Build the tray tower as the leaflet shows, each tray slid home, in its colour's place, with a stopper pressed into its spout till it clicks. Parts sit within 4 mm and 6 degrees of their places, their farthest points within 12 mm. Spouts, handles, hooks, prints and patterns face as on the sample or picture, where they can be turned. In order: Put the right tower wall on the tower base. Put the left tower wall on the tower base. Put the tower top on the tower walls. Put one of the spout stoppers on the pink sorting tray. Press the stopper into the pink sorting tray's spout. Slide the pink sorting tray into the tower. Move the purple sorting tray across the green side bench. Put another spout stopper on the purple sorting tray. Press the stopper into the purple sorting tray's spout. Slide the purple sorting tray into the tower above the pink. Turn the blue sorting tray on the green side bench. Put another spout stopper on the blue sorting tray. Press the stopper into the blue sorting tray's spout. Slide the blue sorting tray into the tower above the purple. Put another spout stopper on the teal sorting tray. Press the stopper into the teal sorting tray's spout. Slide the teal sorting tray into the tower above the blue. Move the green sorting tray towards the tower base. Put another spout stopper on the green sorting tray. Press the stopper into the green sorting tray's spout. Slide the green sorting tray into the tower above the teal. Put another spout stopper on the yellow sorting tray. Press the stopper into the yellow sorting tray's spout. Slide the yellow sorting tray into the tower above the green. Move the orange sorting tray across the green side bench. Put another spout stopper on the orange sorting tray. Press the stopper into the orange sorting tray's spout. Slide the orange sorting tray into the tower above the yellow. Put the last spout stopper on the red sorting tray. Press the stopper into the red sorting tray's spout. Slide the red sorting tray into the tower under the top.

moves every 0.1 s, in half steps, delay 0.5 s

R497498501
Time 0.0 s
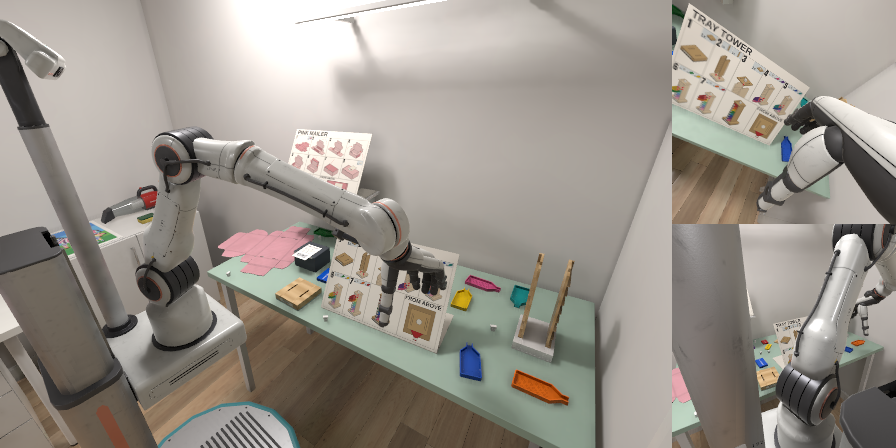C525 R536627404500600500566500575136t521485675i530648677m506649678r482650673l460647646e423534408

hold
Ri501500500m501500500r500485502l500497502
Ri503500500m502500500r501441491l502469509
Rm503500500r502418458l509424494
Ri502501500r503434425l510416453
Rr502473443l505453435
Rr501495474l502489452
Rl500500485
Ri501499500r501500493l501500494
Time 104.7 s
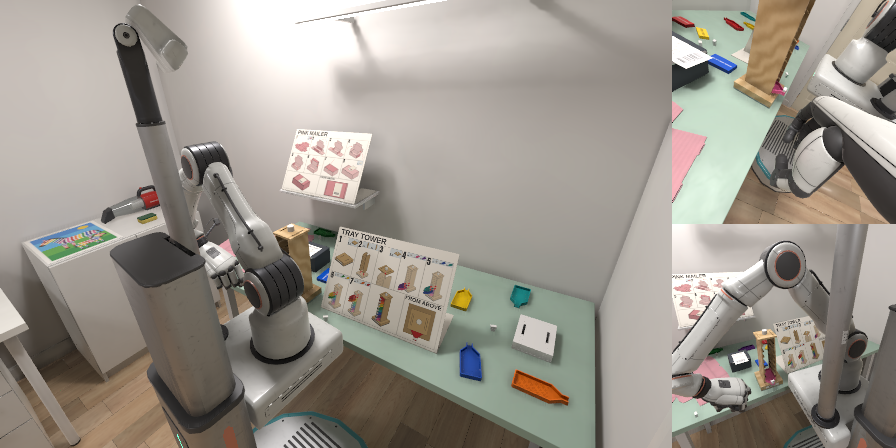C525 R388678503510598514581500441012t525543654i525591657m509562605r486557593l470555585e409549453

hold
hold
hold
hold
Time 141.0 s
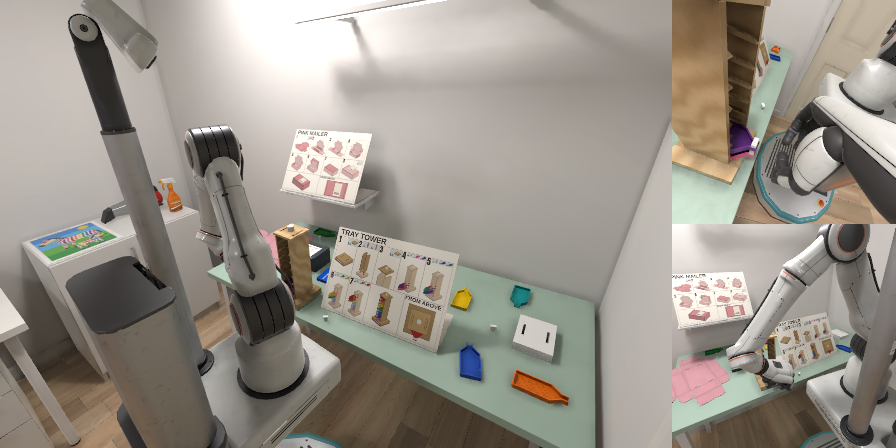C525 R434669466518597518574498433004t525548654i525585657m509562605r486557594l470555585e436532413

R580426489497494498500
R585428489496490500500
R586432490496488500500l501500500
R591434491493486500500
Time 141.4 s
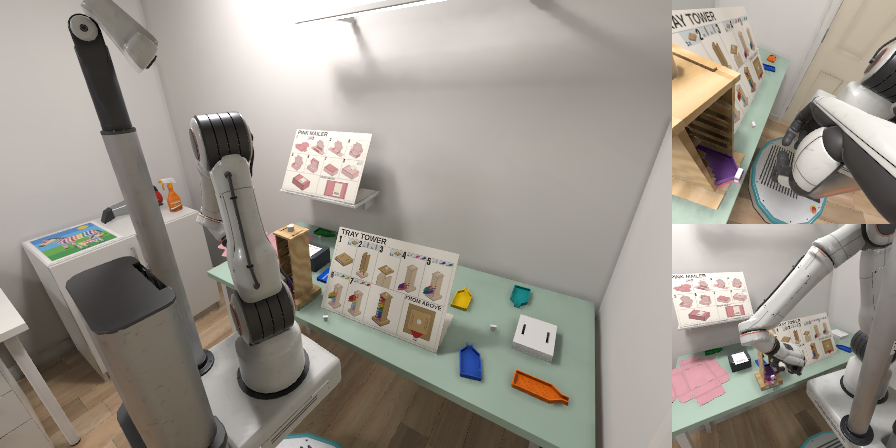C525 R445650461516597517575499433001t525550654i526582656m509561604r486557593l470555584e450526395

R592440489492484502500
R596442487490484501500
R597446485490482501500
R599448484489480503500
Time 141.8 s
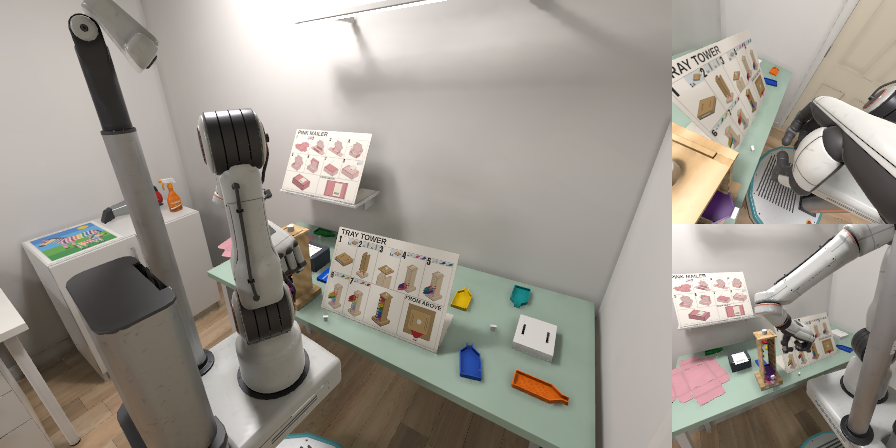C525 R462634459513598516579500438002t525549655i526584657m509562605r486557594l469556585e459525377

R599452482487480501500
R602458481488478500500
R603464479488476500500
R603468475488474500500
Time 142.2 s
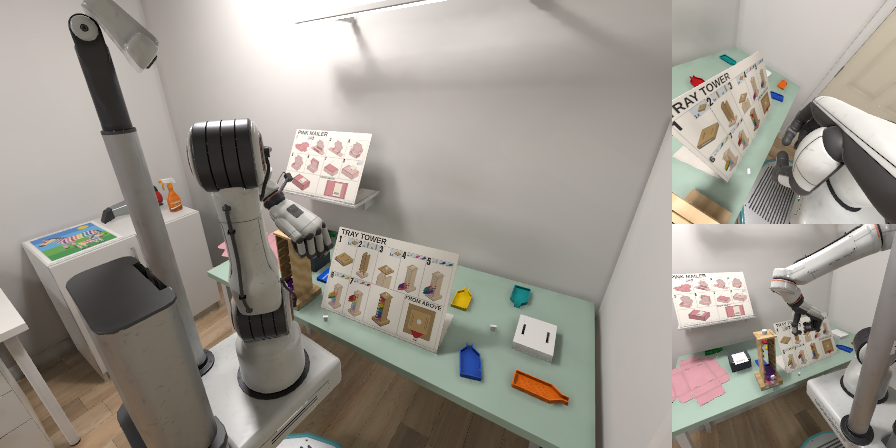C525 R482621456506599511586500449002t525549655i526584657m509562605r486557594l470556585e458528361

R602474472489474498500
R606480467490472496500
R603488463492470497500
R601494459495468497500
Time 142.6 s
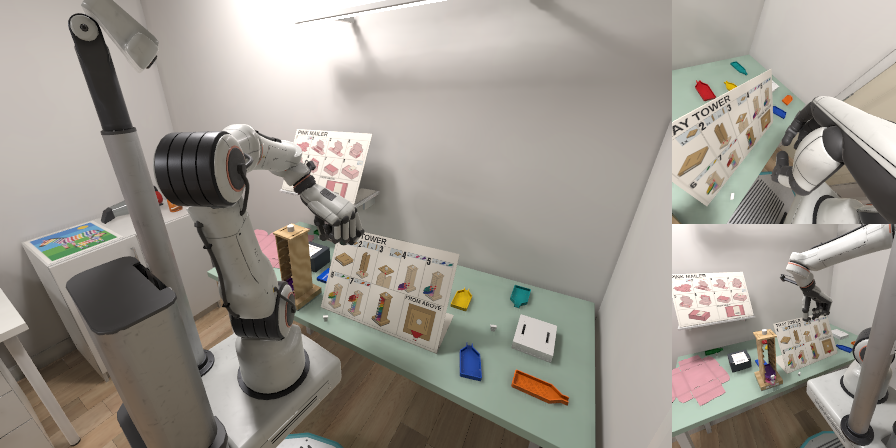C525 R503612452500600504594501465002t525549655i526584657m509562605r486557594l470556585e450530356

R599504456496466495500
R599514451496466495500
R589522452499468494500
R580526451500468496500
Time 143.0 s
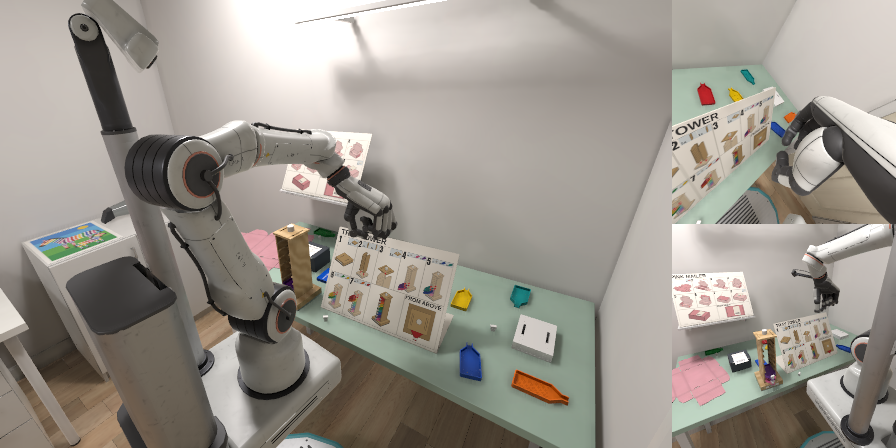C525 R525607445498600496599501486002t525549655i526584657m509562605r486557594l470556585e440530359

R567528453502470497500
R559530459503474495500
R549530463503478495500
R543530466502480497500
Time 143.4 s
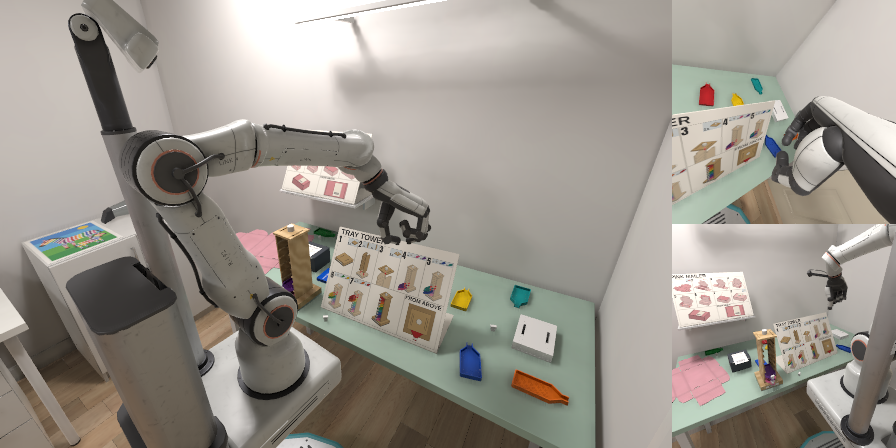C525 R546609436499600492599502512002t525549655i526584657m509562605r486557594l470556585e435529368

R537530467502480497500
R534532469503482499500
R531534470503482499500
R530536471503482499500
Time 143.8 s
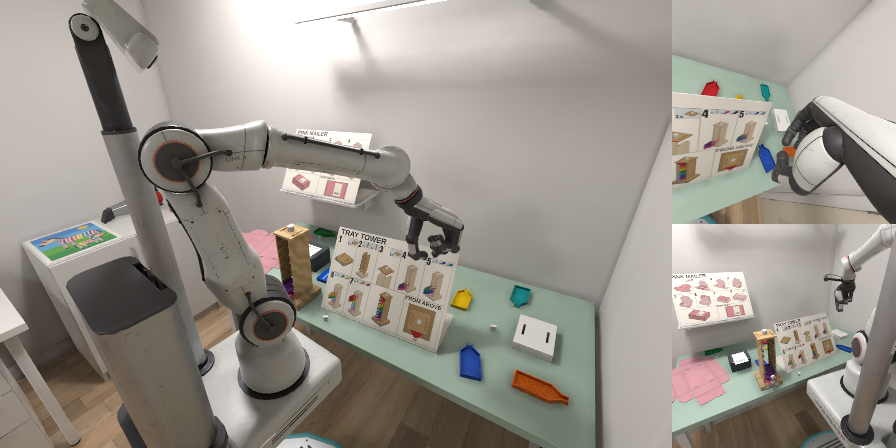C525 R560616427501600494594501534002t525549655i526584657m509562605r486557594l470556585e437527377

R528538470503482499500
R528542470503480499500
R528546470503478502500
R526552469503476502500
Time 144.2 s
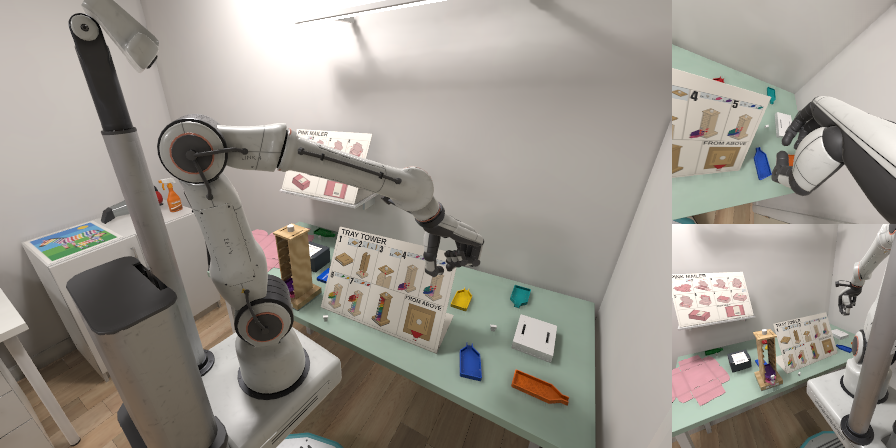C525 R568623421502600496588501548002t525549655i526584657m509562605r486557594l470556585e445526382

R526564467503472502500
R526572467502468501500
R524582465502466501500
R520588468502464501500
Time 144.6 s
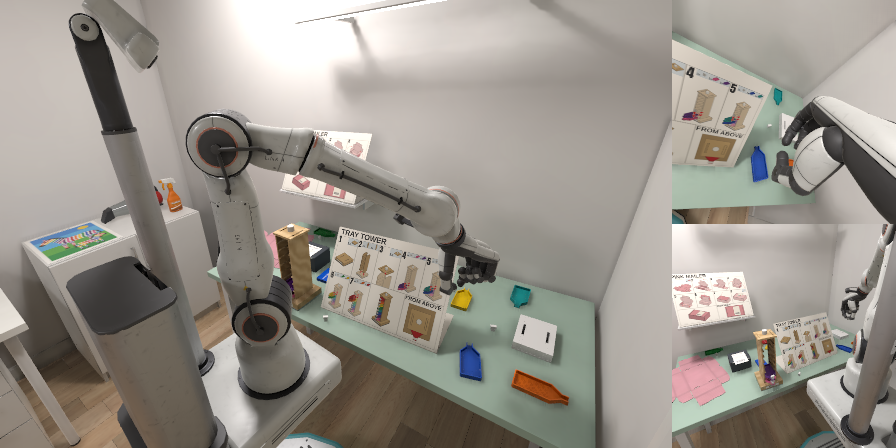C525 R573630416502600498581500559002t525549655i526584657m509562605r486557594l470556585e454525384

R517592473502462501500
R514592478500464500500
R507592481498468499500
R503590488499474497500
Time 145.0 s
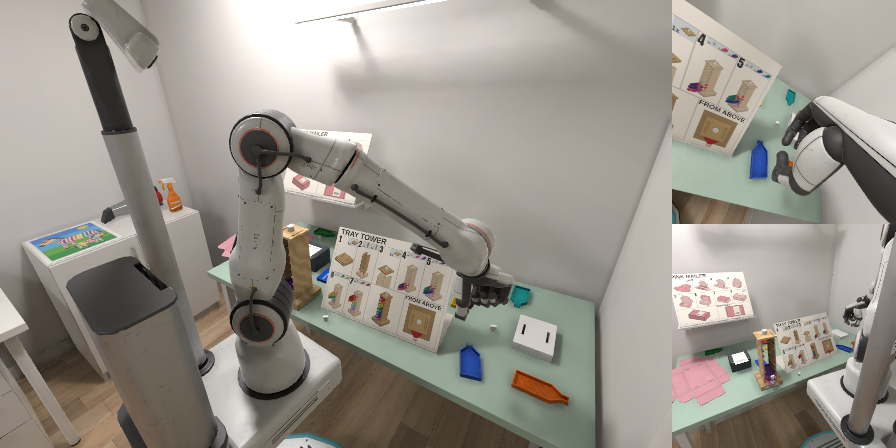C525 R579644409500600500567500575002t525549655i526584657m509562605r486557594l470556585e473526384

R501572494499484497500
R499552497
R498528499
R498510499
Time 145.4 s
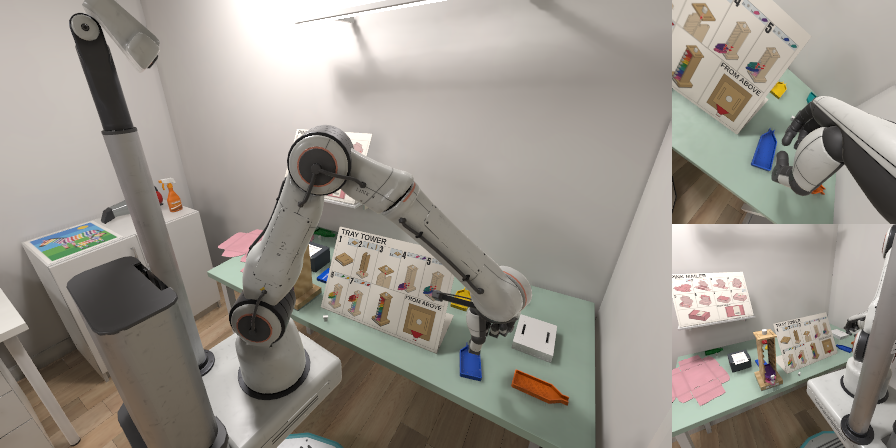C525 R584665402499600500543500590002t525549655i526584657m509562605r486557594l470556585e496534380

hold
hold
hold
hold
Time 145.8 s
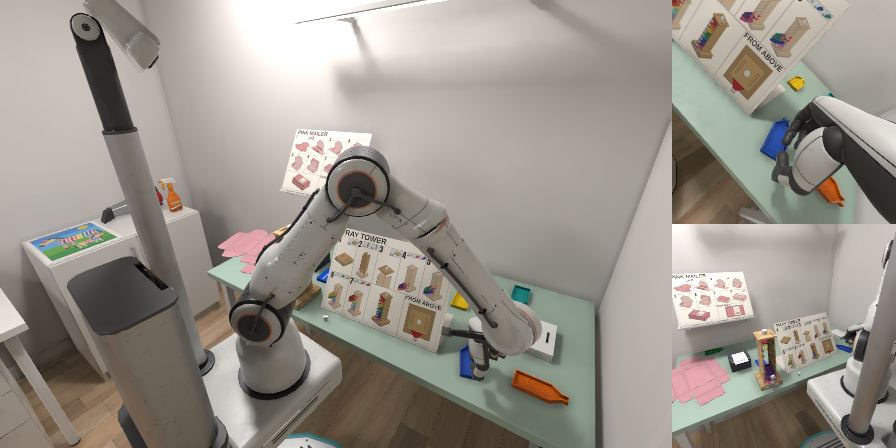C525 R584682401499600500531501595002t525549655i526584657m509562605r486557594l470556585e510543377

R497498501
R494498501
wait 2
R497500501
R498512499
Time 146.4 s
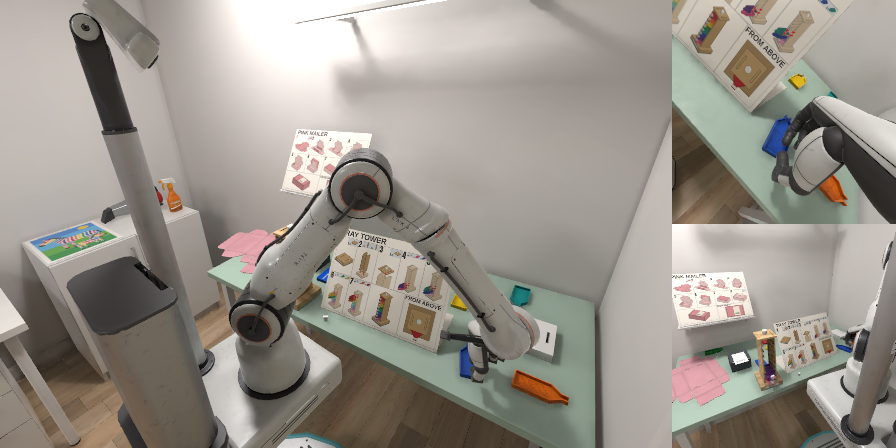C525 R584683400500600500531500595002t525549655i526584657m509562605r486557594l470556585e509543377

R497526498503502499500
R497528498
R497524498
R498520499
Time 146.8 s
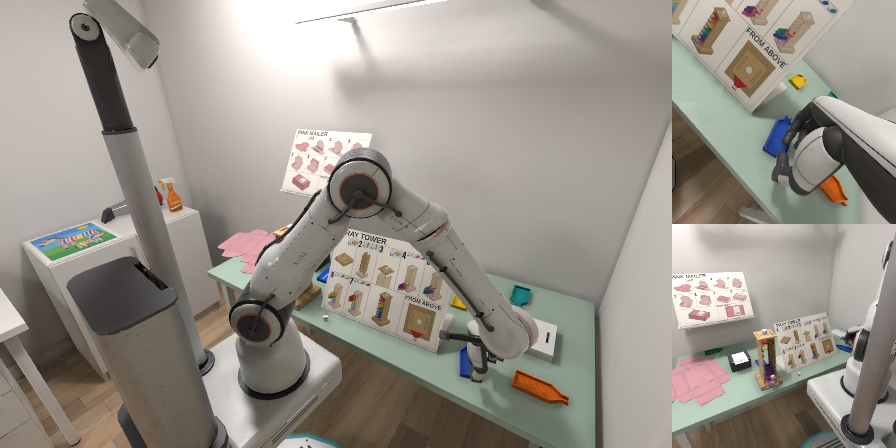C525 R584683401500600500531500595002t525549655i526584657m509562605r486557594l470556585e509543377

R497520501t500503500i500497500
R499510502t500505500i500495500
R499504502t500505500i500495500
R498500499t500504500i501495500
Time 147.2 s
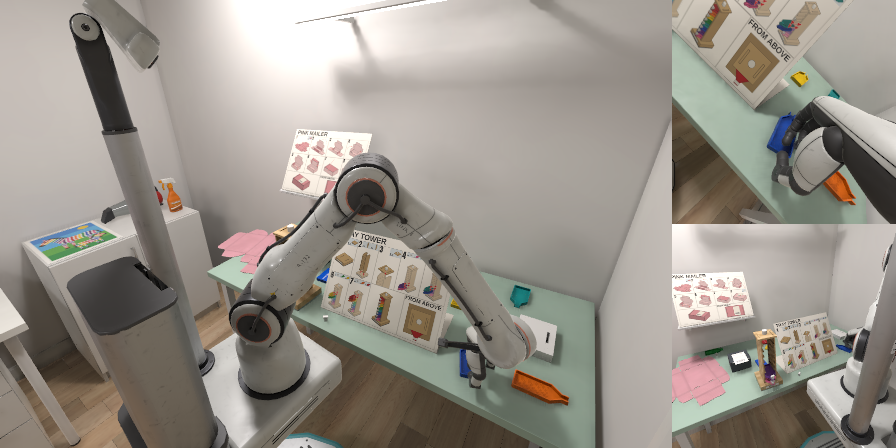C525 R584688400500600501532499595002t525549655i526584657m509562605r486557594l470556585e512545376

Rt500503500i501495500
Rt499504500i500495500
Rt500500499i500499499
R499496502t500502498i500497498m500500499r500500498l500500498
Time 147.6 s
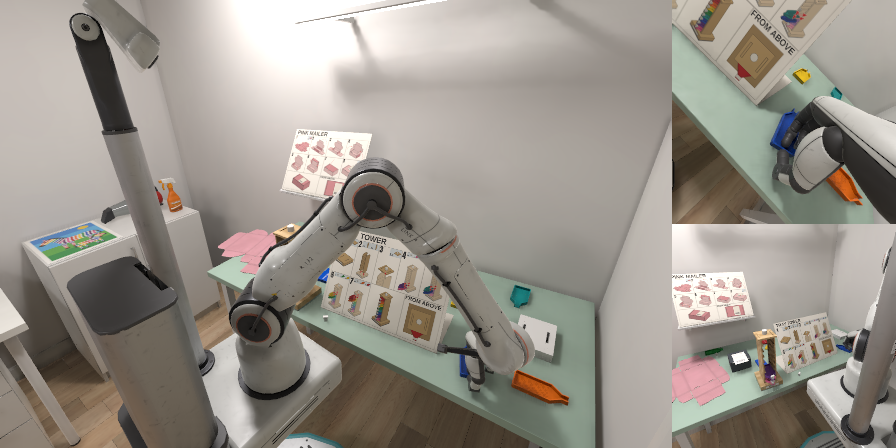C525 R584691400500600501532499595000t525553655i526580657m509562605r486557594l470556585e514547376

R499482502t501506496i501494496m500500495r500500496l500500496
R497466501498504499500t501508496i501493496r500500496l501500496
R496464500500510500500m500500495r500500496l501501496
R493474503500516500500i501493497m500500496r500500496l501501496
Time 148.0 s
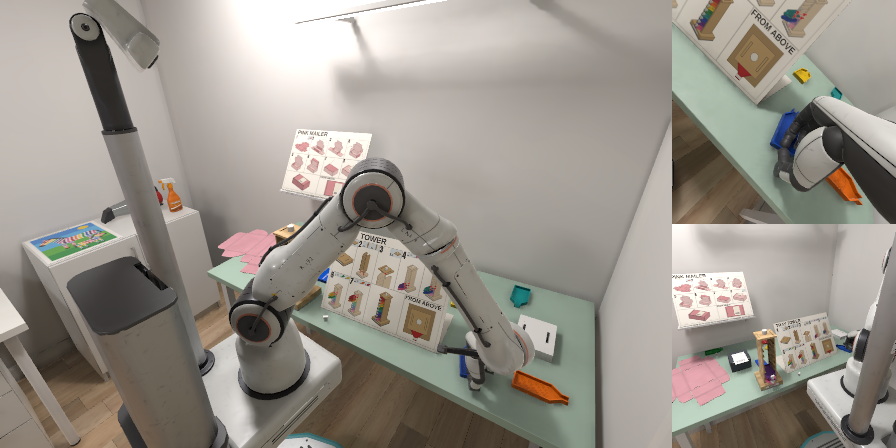C525 R584691400500600501532499595000t524556655i526577658m509561605r486557594l470556585e514547376

R491482506500524500500m500500496r500501496
R484488511500530500500m500500496r500501496l500501497
R480492513500534500500m500500496r500501496l500501497
R477498514498534499500i501493496m500500496r499501496l500501497
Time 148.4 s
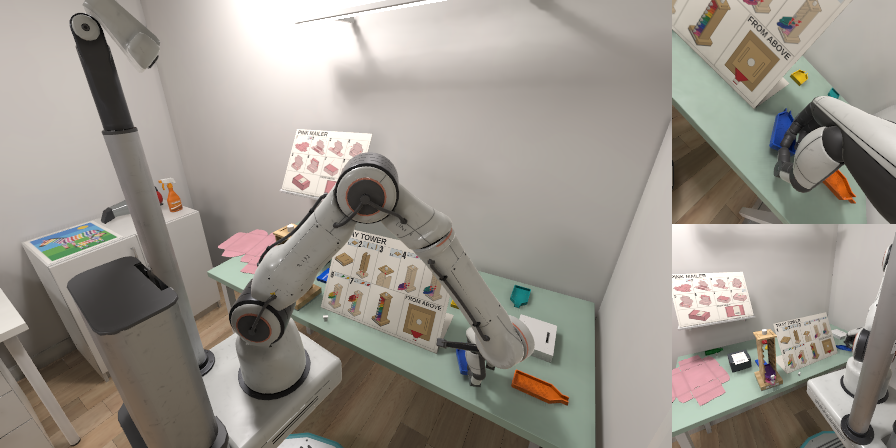C525 R583686400500600501535499594000t524556654i526575656m509562600r486557589l470556580e510544377

R480502513498532499500m500501496r499501497l500501497
R482504510500530500500
R489506507500522500500m500502498r500502498l500501498
R493506503498514499500
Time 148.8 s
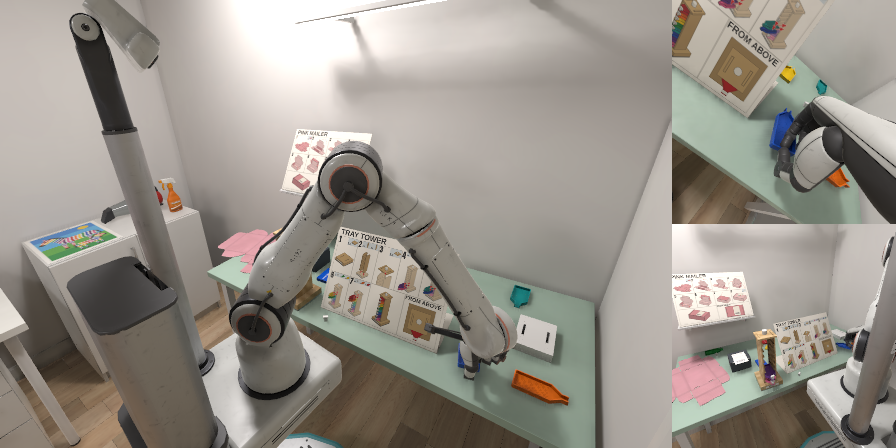C525 R581684402500600501555500584000t524556654i526575657m509562594r486557584l470558576e503539379

R497504501498508499500
Rr499502499
hold
hold
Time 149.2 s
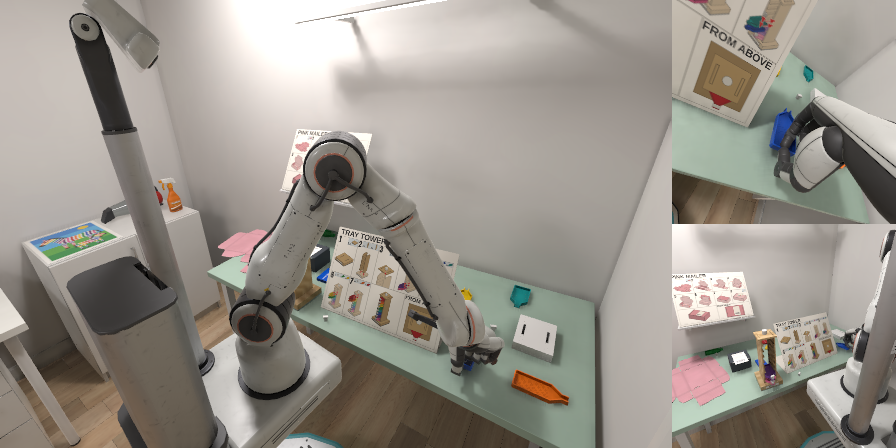C525 R577684404499600501571500571000t524556654i526575657m509563590r486558581l469559573e499536381

R498502499500508500500
R498506499500516500500
R497506501500518500500
R500506500500516500500
R500510500499510497500
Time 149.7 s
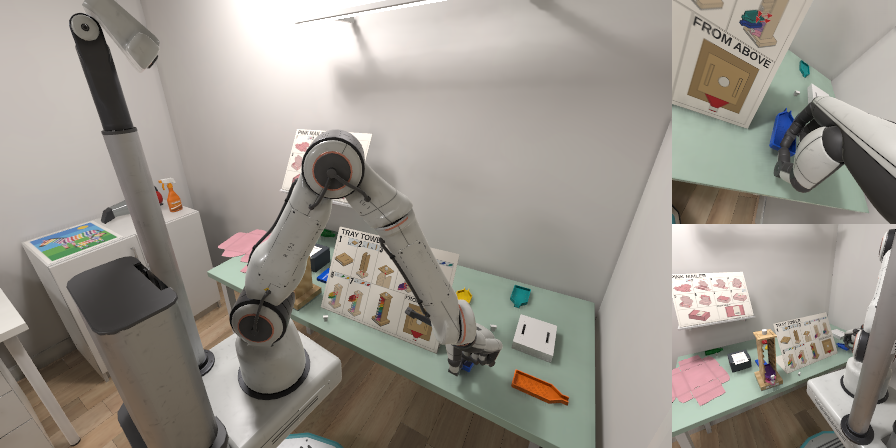C525 R577685404500600500574500567000t524556654i526575657m509564589r485561579l469559572e498536382

R498516499
R498518499500500500500
R500516500t501505498i501495497
R499510502t500502499i500498499
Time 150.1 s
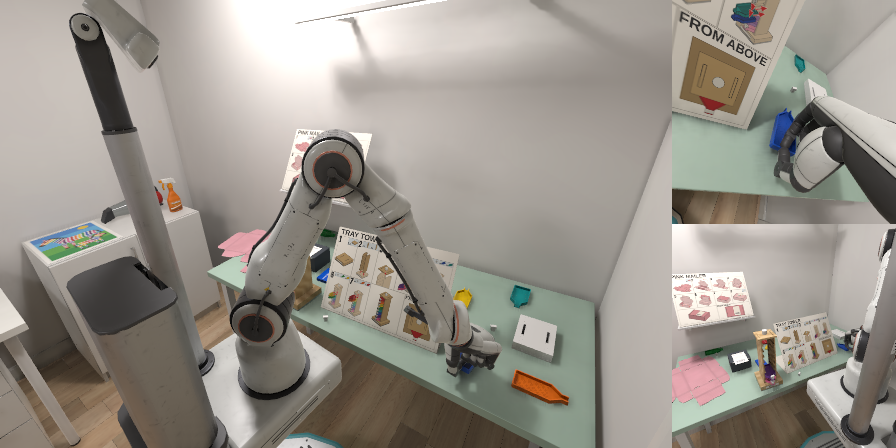C525 R577687404499600500581501558000t524556654i526575657m509564589r485561579l469559572e498535383

R497504501t500499500i500501500
Rt500499500i500501500
Rt500498500i500502500
Rt500498500i500502500
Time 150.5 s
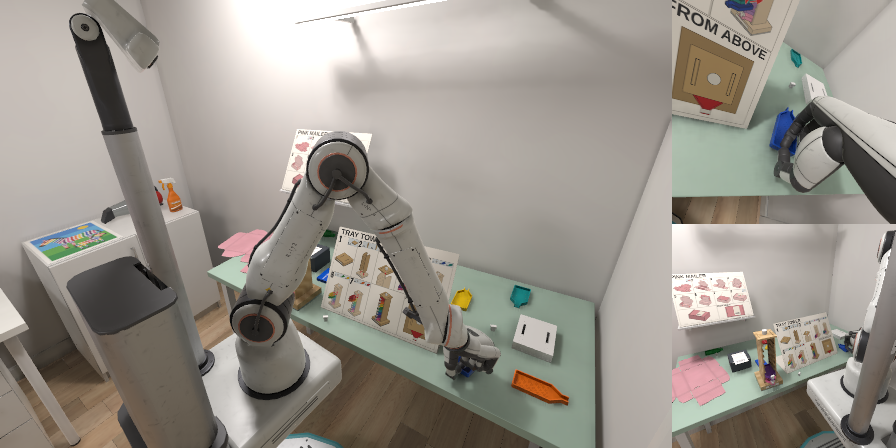C525 R577690404500600500583500556000t524556654i526575657m509564589r485561579l469559572e500537383

Rt500494500i499507500m500499502r500499502l500499502
Rm500499508
Rt500497500m500497510r500497508l501497507
Rm499499510r500498506l501499504
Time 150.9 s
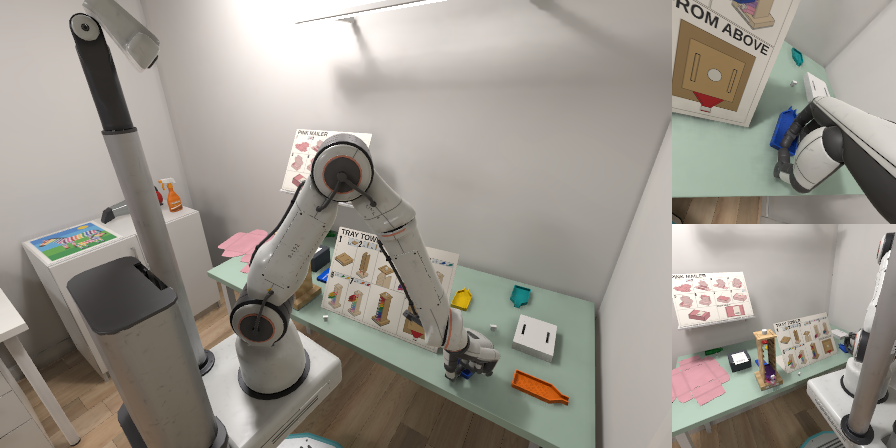C525 R577692404500600500583500556000t524554654i526577657m509564589r485561579l469559572e502537383

R500490500t500496500i499504499m499500507l501498507
R500472500m500500503r501498505l501499506
R506458506502496501500i500503500m500500503l501499505
R517452515503488502500r500500503
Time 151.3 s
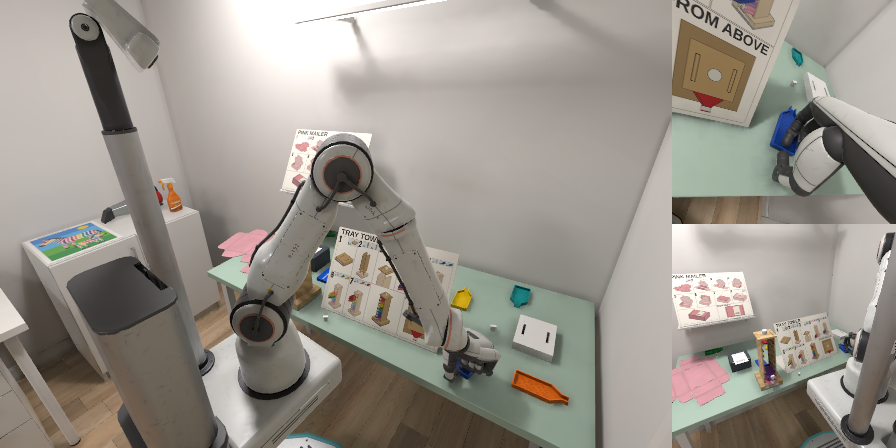C525 R577692404500600500583500556003t524549654i525584657m510562597r486559583l469557575e502537383

R537460528505480503500r499500502l501500501
R556470542504474505500r499501502
R572480555506468506500r500501502
R579486562507466507500
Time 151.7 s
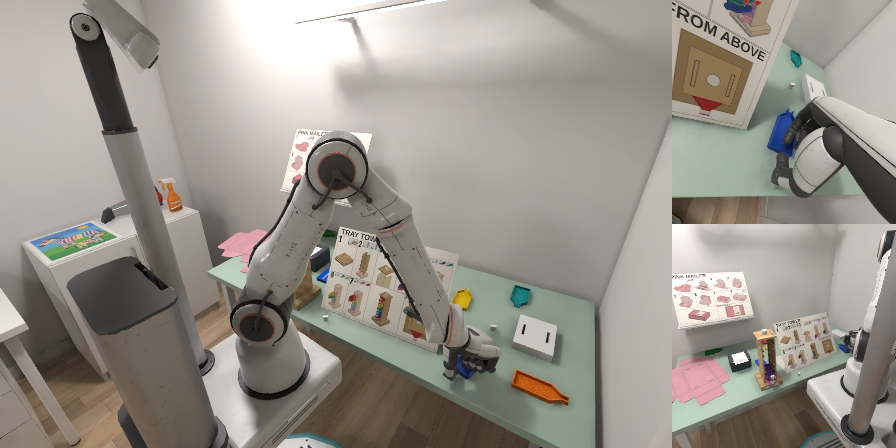C525 R578686405500600501582500557008t524545654i525588656m509561604r486556591l469555583e498535383

R582492561508466510500r500500501
R584494565509466508500
R581498563507466507500
R576502559506468506500
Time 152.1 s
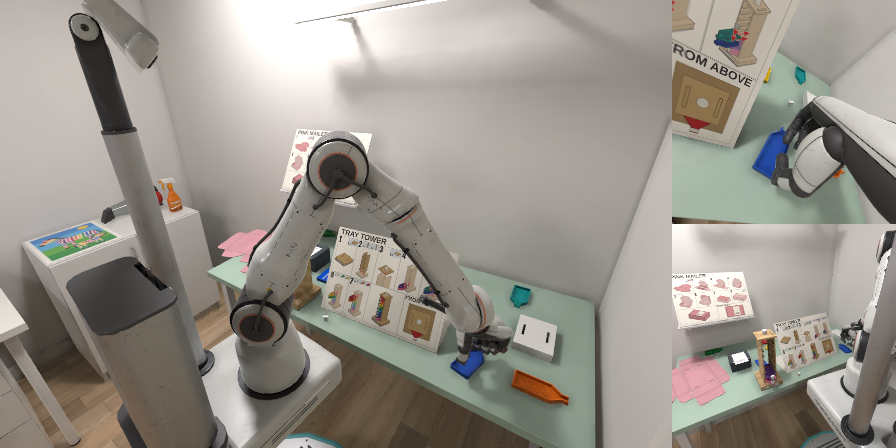C525 R587680412497600503572500570009t524545654i525589657m509561605r486557593l470555584e500536384

R569506555506472506500
R559510553507474504500
R549514550505476503500
R529518540505482503500
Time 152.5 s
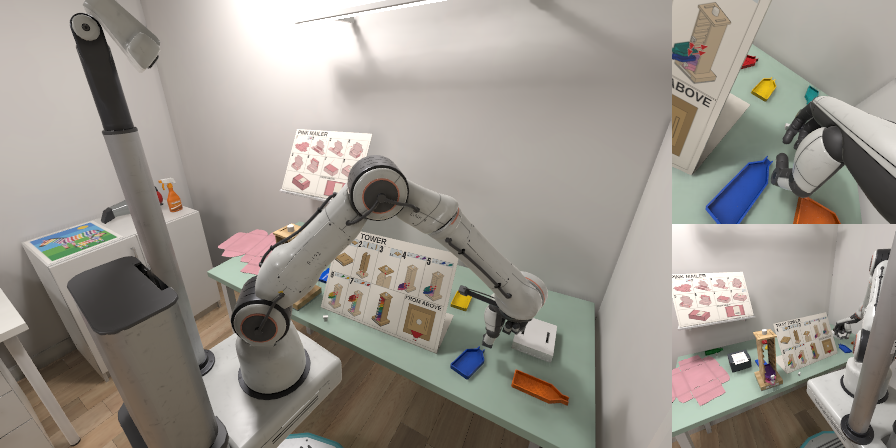C525 R607678428487599505548502588009t524545654i525589657m509561605r486557594l470555584e521553388

R512520526503488502500
R503512511503492499500
R500504504
hold
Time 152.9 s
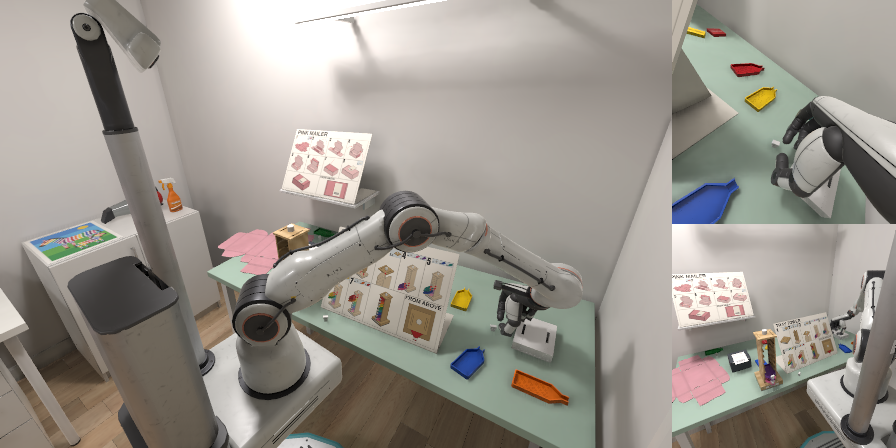C525 R620681440481598504528501596009t524545654i525589657m509561605r486557594l470555584e535574393

hold
R487506501
R477516502t501502500i500498500
R476520504500502500500i500498499r500500499
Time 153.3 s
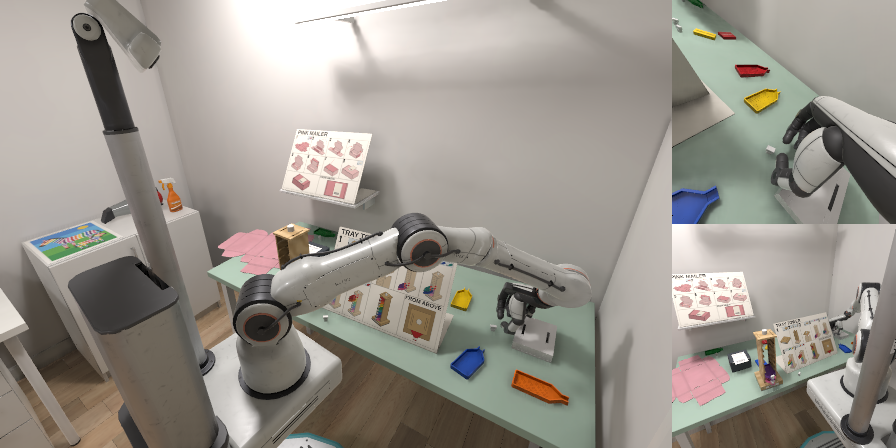C525 R622684443479598504521501598009t524545654i525589657m509561605r486557594l470555584e538582395

R479518503i500498500r500501500
R485516502i500498499
R489512503t500501500i500498500r500500501
R493508500t499504500i500495500
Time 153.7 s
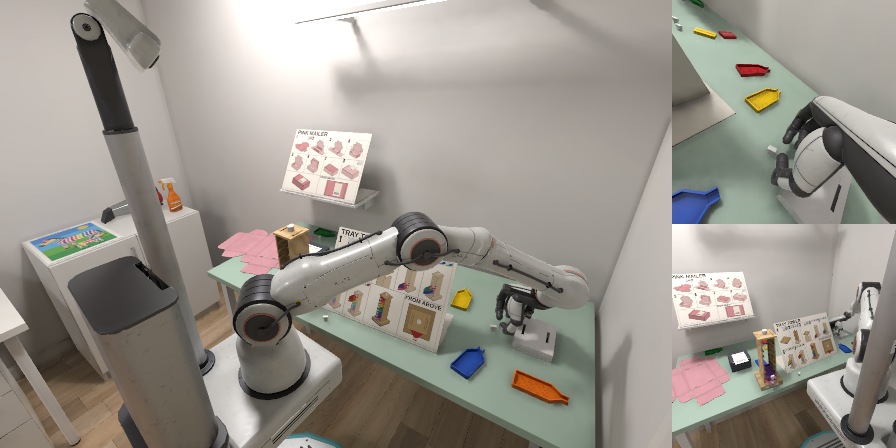C525 R620686444479598505522500598008t524545654i525588657m509561605r486557594l470555584e538581395

hold
Rt500504500i501495500
Ri501495500
Rt500503500i500495500
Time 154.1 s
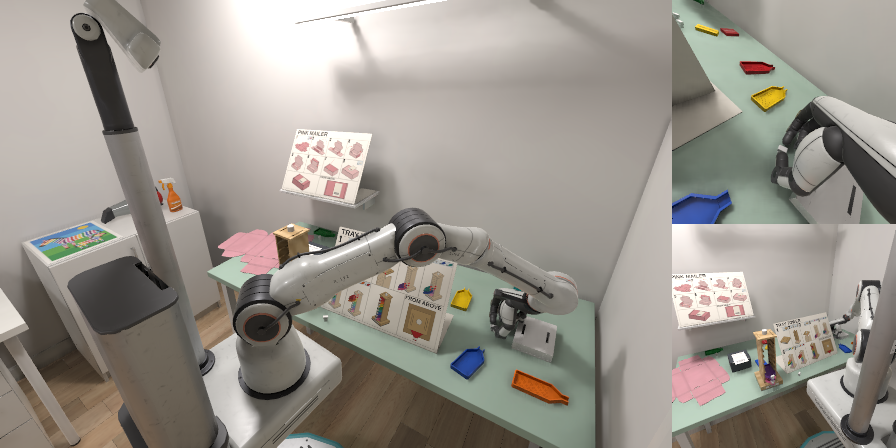C525 R617690444479598505522500597005t525547654i525586656m509561605r486557594l470555584e537579396

R497498501t500499500i499499500
R497496501t500501498i500498498m500500499r500500498l500500499
R497480501t501504497i501495496m500500496r500500496l500500496
R497462498501504498500t501506497m500500495r500500496l501501496
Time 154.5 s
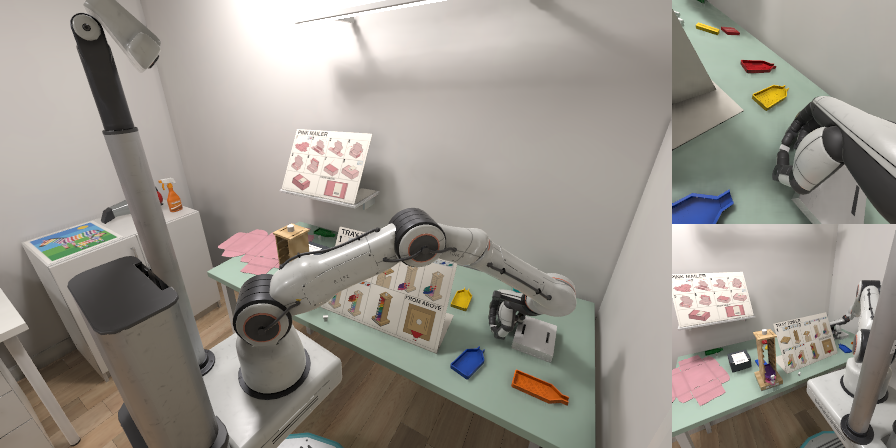C525 R617691444479598505522500597000t524551655i526581657m509561605r486557594l470555584e537579396

R490454489499510497500m500500495r500500496l501501496
R481456481500518500500i501495498m500500495r500500496l501501496
R468468468499526502500t501505499m500500496r500500496
R458480455500532500500m500500496r500501496l500501497
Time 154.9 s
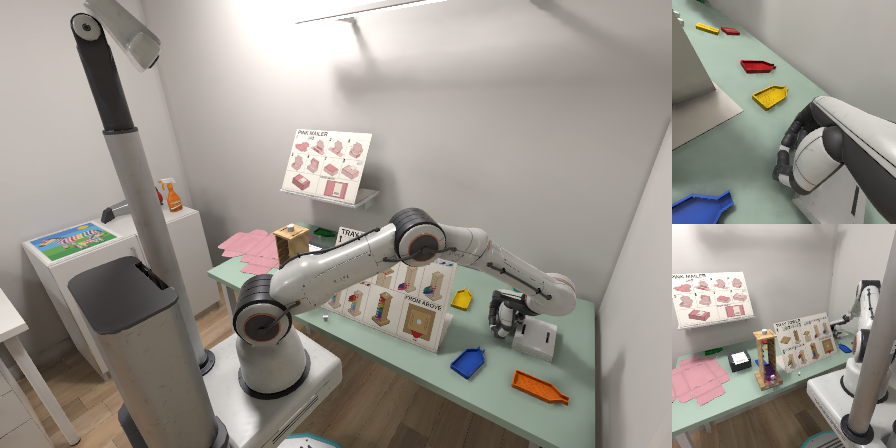C525 R617689444479598505522500597000t524551654i526579656m509561603r486557592l470556583e537578395

R451488446500534500500m500500496r500501496l500501497
R448494444500534500500t501506498i501494498m500500496r499501496l500501497
R447498445499534502500m500501496r499501497l500501497
R446500447499534502500
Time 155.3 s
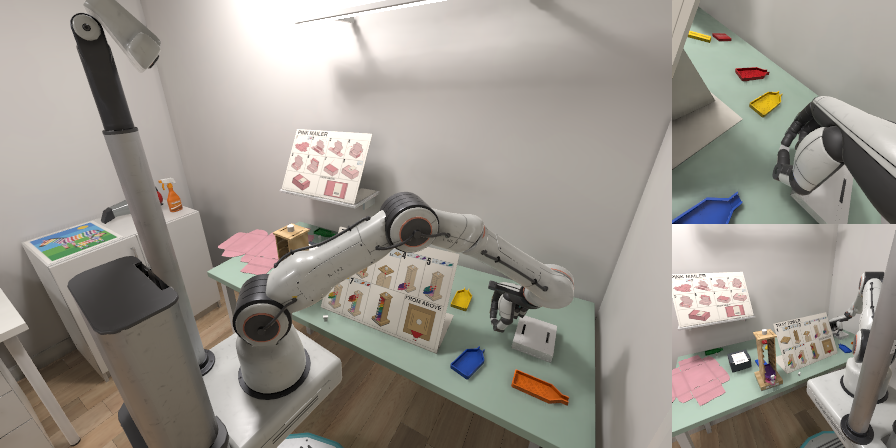C525 R614681442481598507532500595000t524552653i526579656m509562597r486557587l470557578e533570394

R452504449499532502500i501494497m500502498r500502498l500501499
R459508456497528501500
R475512472497522501500
R489512488500514500500r499502499
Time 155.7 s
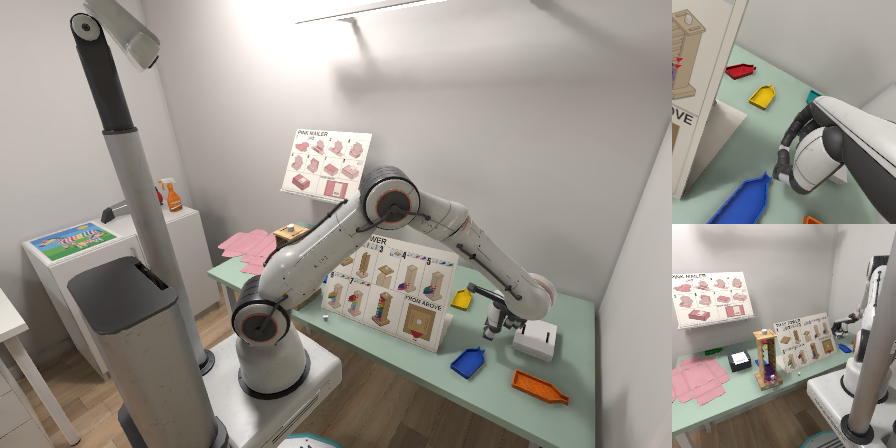C525 R603680429483598513559500581000t524552654i526579657m509562591r486558582l469558574e519551387

R497508498
hold
R499498502497500501500
hold
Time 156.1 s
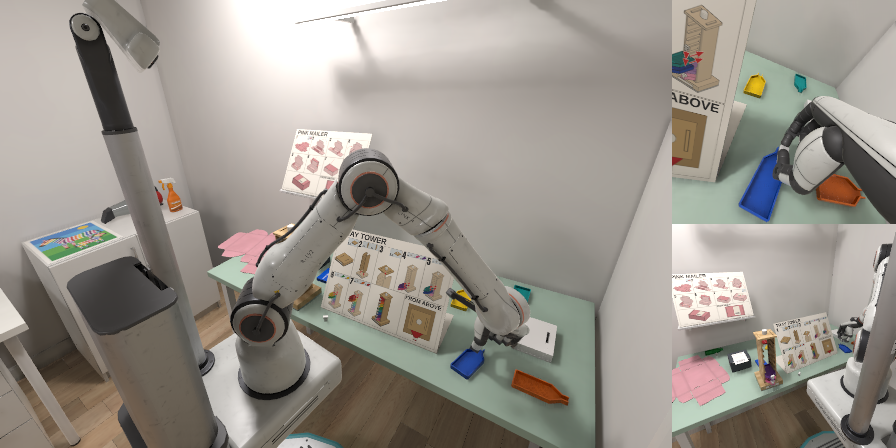C525 R594681419486598516576500565000t524552654i526579657m509564589r486560580l469559573e511544384

R498498499
hold
hold
R502516504500504500500
